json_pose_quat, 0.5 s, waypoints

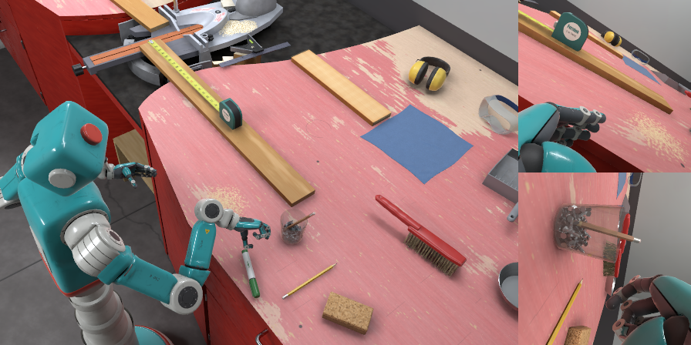R 388 -255 998, 4 -68 -73, 98 -12 17, 23, tips 10 9 72, 10 53 73, 4 29 49, -7 27 43, -14 26 39. L 261 115 978, 31 -94 -11, -94 -33 13, 63, tips 10 8 81, 14 -69 82, 3 -70 83, -8 -70 80, -19 -69 68. Camera -56 -766 2052, 42 50 -76, 80 -60 4
{"right": {"position": [0.388, -0.255, 0.998], "rotation": [0.296, 0.716, 0.594, -0.215], "gripper": 0.023, "thumb": [0.010, 0.009, 0.072], "index": [0.010, 0.053, 0.073], "middle": [0.004, 0.029, 0.049], "ring": [-0.007, 0.027, 0.043], "little": [-0.014, 0.026, 0.039]}, "left": {"position": [0.261, 0.115, 0.978], "rotation": [0.425, 0.631, -0.395, 0.515], "gripper": 0.063, "thumb": [0.010, 0.008, 0.081], "index": [0.014, -0.069, 0.082], "middle": [0.003, -0.070, 0.083], "ring": [-0.008, -0.070, 0.080], "little": [-0.019, -0.069, 0.068]}}

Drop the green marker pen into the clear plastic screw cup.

{"right": {"position": [0.357, -0.263, 0.968], "rotation": [0.234, 0.800, 0.505, -0.226], "thumb": [0.010, 0.008, 0.072], "middle": [0.004, 0.029, 0.048], "little": [-0.014, 0.026, 0.038]}, "left": {"position": [0.260, 0.116, 0.978], "rotation": [0.425, 0.631, -0.396, 0.515]}}
